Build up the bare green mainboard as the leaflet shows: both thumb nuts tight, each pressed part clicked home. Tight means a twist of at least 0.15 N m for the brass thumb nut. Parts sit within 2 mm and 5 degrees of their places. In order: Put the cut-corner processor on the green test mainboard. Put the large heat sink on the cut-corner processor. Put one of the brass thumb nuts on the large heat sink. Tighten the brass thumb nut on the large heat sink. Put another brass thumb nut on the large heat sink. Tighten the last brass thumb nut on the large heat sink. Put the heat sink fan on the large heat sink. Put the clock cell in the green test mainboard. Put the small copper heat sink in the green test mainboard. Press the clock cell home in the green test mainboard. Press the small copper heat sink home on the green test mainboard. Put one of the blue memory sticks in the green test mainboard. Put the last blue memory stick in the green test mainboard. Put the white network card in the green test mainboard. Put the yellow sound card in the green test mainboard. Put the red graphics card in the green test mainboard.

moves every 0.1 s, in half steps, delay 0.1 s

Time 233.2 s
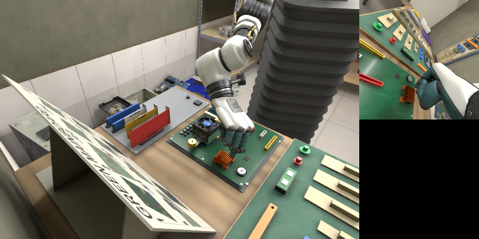C539 R534598342487593466557479420000t521544581i518548625m506543574r490540566l477539560e564541443

R490512514
R501512504
R502510502
R502508500
R502514502
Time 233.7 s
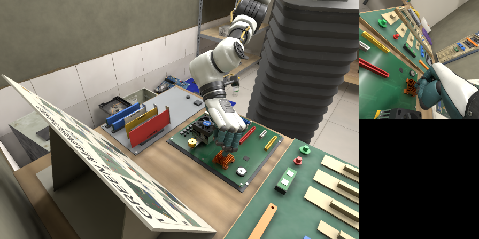C539 R533600343487593466557479421000t521544581i518547624m506543574r490540566l477539560e563541443

R500518502i499501500
R500522502
R500526502
R498530502
R498534502i499501501
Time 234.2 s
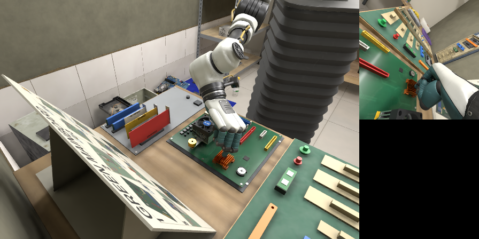C539 R533600342488593465557477421000t521544580i518545623m506543574r490540566l477539560e563540442

R499538504
R497538505i499503501
Ri499504501
hold
Ri499505502
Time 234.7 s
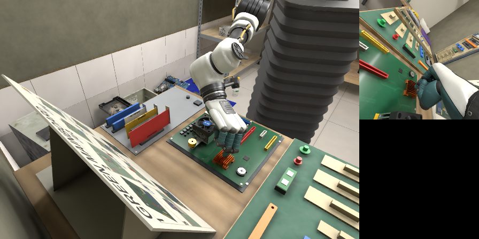C539 R533600341488593464557477421000t521544581i518544623m506543574r490540566l477539560e563539440

hold
R495538509504500501500
Ri498507503
Ri498509503
R497532507i498509503
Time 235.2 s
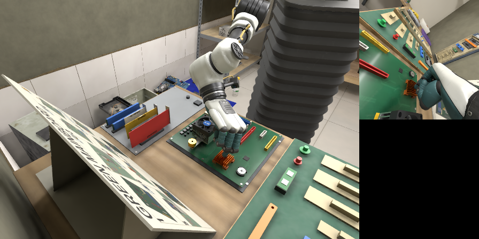C539 R533600342488593464557477421000t521544580i518544623m506543574r490540566l477539560e563539441

R497522507i498509503
R499510504i498510503
R501500504
R502490502i498508502
R504480501
